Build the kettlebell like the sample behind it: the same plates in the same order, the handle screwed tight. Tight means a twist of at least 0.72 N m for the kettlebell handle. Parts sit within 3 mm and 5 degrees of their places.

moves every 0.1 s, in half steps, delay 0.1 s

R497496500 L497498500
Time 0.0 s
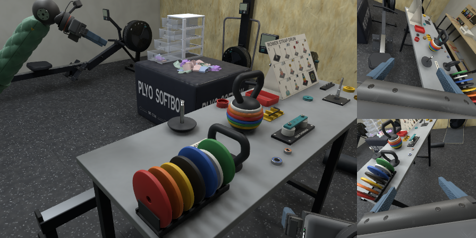C527 R551580321527556579594501467110e469639221 L424554513582554519535479409110e288610493

B500500494
B500500480
R498496496 L498496496 B500500463
B500500450
B500500443
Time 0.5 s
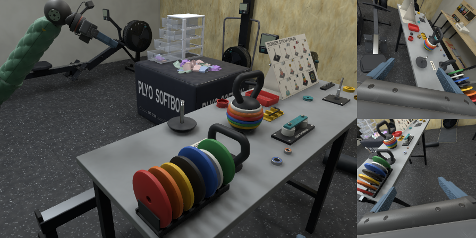C527 R550580298535556575590501457110e458639208 L444554502583554510526479406110e306610496

B500500441
B500500448
B500500460
B500500477
hold
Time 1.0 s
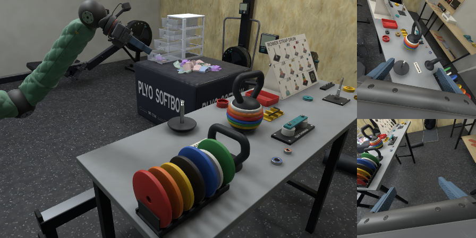C527 R543579262547556569582501443110e438639188 L473554480584554497510479403110e336610498

hold
hold
hold
hold
hold
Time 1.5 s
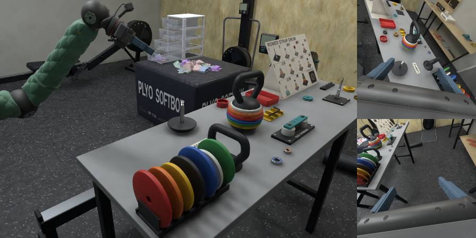C527 R543579261547556568582501443110e437639188 L473554480584554496509479403110e337610498

hold
L496498499
L500496489502504501500
L509496471504510501500e515486501
L515494450506514502500e523476502
L518494430507520503500e527472502
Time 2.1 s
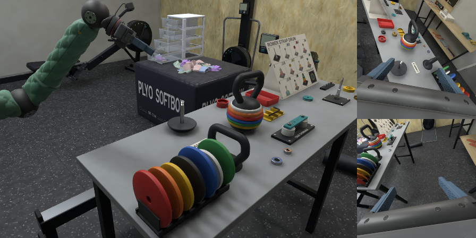C527 R543579262547556568582501443110e438639188 L475554476583555493505481402110e339607498

L522496414511526504500e533464502
L522500404512530507500e537456504
L521502390512534507500e539446504
L516506386513536509500e540444502
L510512380515540510500e542436501
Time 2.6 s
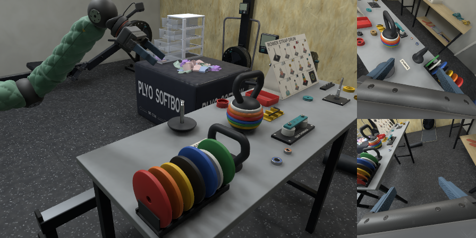C527 R543580262547556568582501443110e438639188 L482555450576562478479491403110e348594500

L503518381515540510500e544436498
L497522385515538512500e542434497
L492526394515536512500e535430498
L487528407513534511500e534434494
L484528419510532512500e533438491
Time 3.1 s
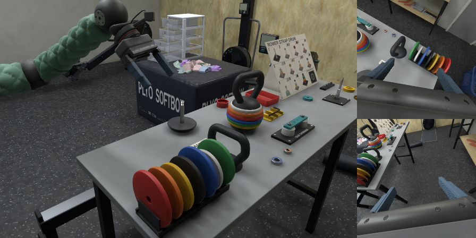C527 R543580262547556568582501443110e438639188 L482562419558573464447501415110e357575500

L481530428510530512500e529438492
L479528443508524512500e522446493
L481524454507520509500e520456493
Re503498499 L482518468506516507500e518464492
L487514478504512506500e513476494
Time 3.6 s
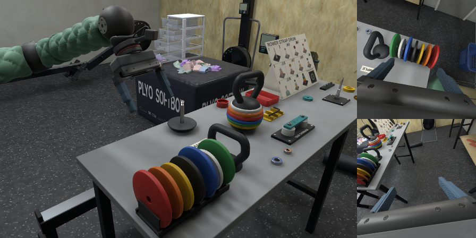C527 R543580262547556568582501443110e438639188 L478570402540582459428501430110e361560499

L491508486502506505500e516484491
L493502495501502503500e508496497
hold
L497494501
hold
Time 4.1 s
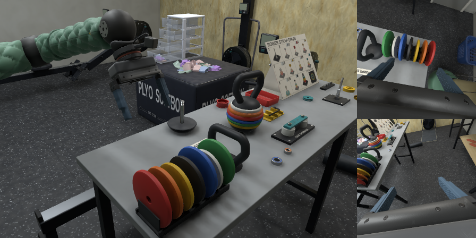C527 R543579262547556568582501443110e438639188 L477572400536584459425500434110e362557498

hold
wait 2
L494494498
hold
hold
L498500499500500500486
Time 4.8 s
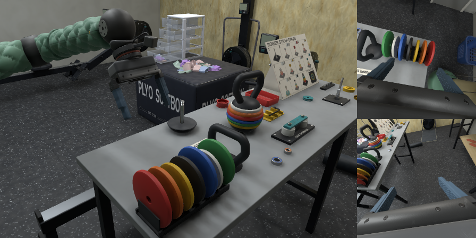C527 R543579262547556568582501443110e438639188 L477571399536584459425500434110e362557498

L502510494
L509526487500500500460
L521552474501500498464
L527568463501500498460
L528570461500500500472
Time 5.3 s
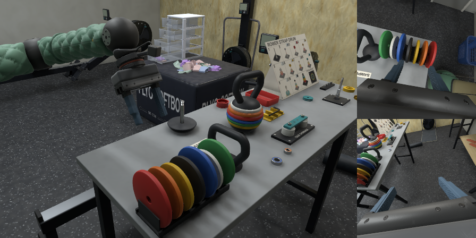C527 R543579262547556568582501443110e438639187 L481580395536584459425500434050e367563496

L523560468500500500486
L513542477
L504520489
L500508494
hold
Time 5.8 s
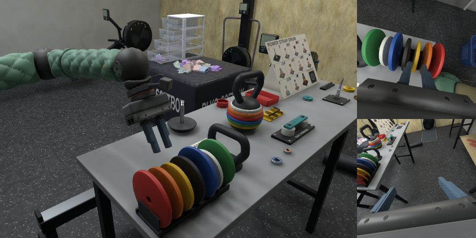C527 R543579262547556568582501443110e438639188 L486593389536584459425500434025e372568493

L500498500
L498498499500500500497
hold
hold
L497496501
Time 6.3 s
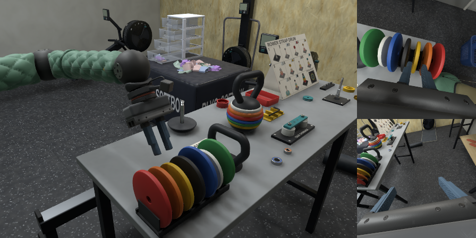C527 R543579262547556568582501443110e438639187 L486593388536584459425500434022e372568493

hold
hold
L502508494
L509522488
L514536482
L518544477
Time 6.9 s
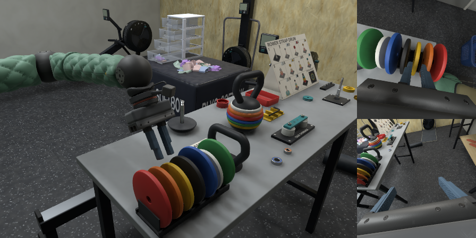C527 R543579262547556568582501443110e438639187 L488598386536584459425500434022e375571491

L518546475
L518542477499500497500
L513532483
L506520490
L501506496
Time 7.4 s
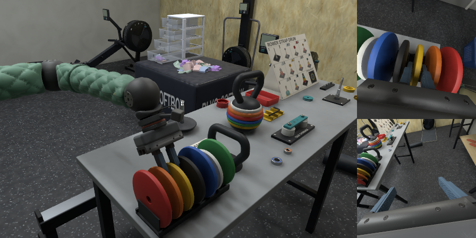C527 R543579262547556568582501443110e438639188 L493609381536584459425500434022e379577487

L498500499
hold
L498496499500500500478
hold
hold
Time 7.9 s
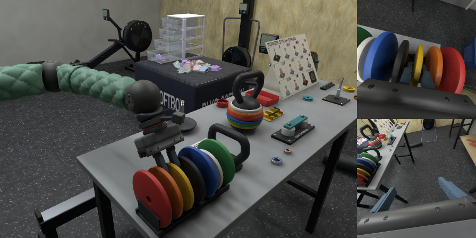C527 R543579262547556568582501443110e438639187 L493609380536584459425500434013e380577487

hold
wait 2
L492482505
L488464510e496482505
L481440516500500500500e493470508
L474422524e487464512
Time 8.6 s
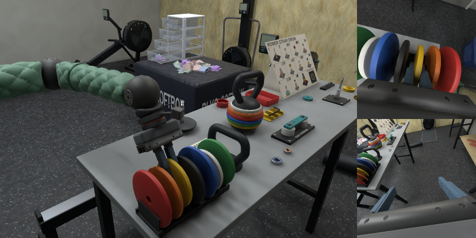C527 R543579262547556568582501443110e437638188 L491604383536584459425500434013e378573489

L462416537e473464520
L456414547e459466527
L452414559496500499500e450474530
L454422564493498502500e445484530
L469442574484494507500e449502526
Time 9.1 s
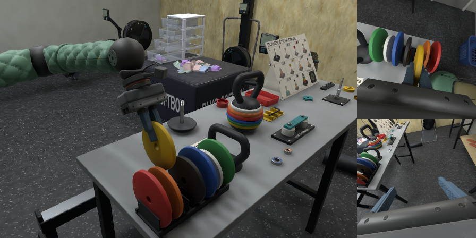C527 R543579262547556568582501443110e438639187 L480583396535584458426498433013e365564497

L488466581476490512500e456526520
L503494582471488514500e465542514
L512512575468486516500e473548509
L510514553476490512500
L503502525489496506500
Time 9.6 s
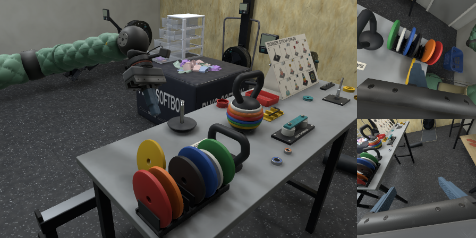C527 R543579262547556568582501443110e438639188 L481581416530575441435472430000e354572501

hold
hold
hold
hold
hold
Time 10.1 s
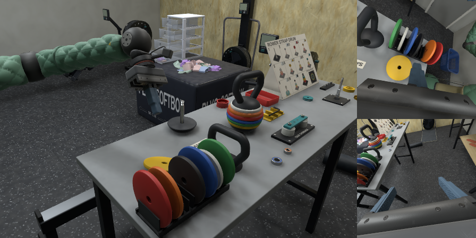C527 R543579262547556568582501443110e437639188 L481581416530575441435471430000e354573501

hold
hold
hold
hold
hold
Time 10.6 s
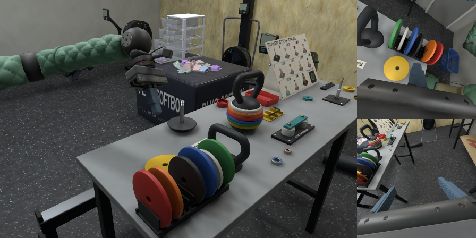C527 R543579262547556568582501443110e437639188 L481581416530575441435471430000e354573501

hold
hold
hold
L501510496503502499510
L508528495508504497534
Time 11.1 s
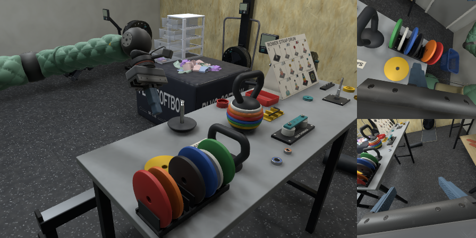C527 R543579262547556568582501443110e437639188 L481582416530575441434471430000e355573501

L518554492514504492500
L524576488519506490540
L530588484522508487540
L530588484522508487540
L524578488519508490540
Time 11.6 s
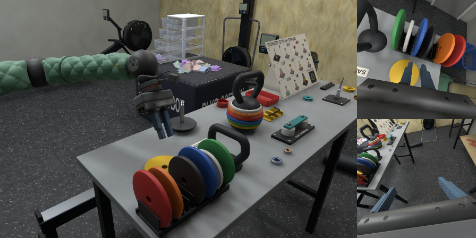C527 R543580262547556568582501443110e437639188 L489603412534582453428490431040e360579498

L521560491516506491540
L513542494511504494522
L506520496506502496504
L501508496
L499502497
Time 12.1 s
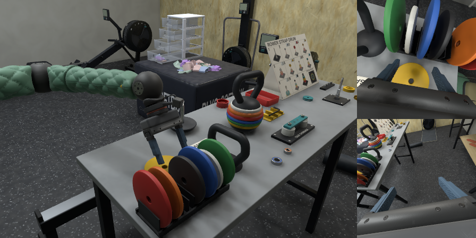C527 R543579262547556568582501443110e437639188 L492614411536584459425499434084e364582496

L498500499501500498500
hold
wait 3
L497496501
L497496503
hold
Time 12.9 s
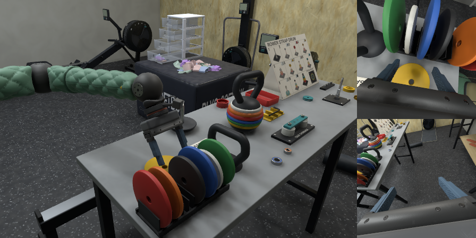C527 R543579262547556568582501443110e437639188 L492614411536584459425500434084e363582496

hold
hold
L500512494
L507528488
L511542483502500501500e525516484
L514546482
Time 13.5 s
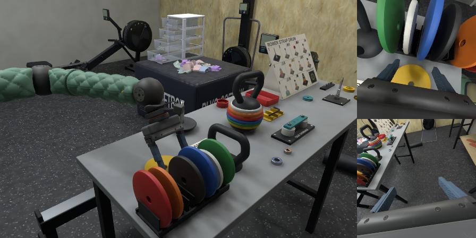C527 R543579262547556568582501443110e438639188 L494620409536584459425500434084e366584494

L509542487
L502530494
L492520505
L483512515
L475504525
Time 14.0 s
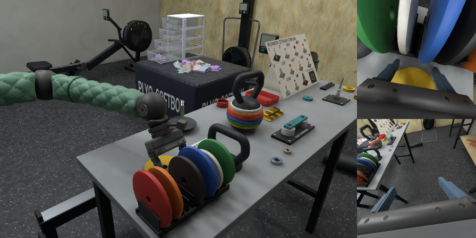C527 R543579262547556568582501443110e438639188 L494629408536584460425500434085e365588494

L471500530
L467502536
L464502538501500503497
L465504540501500503509
L466504538
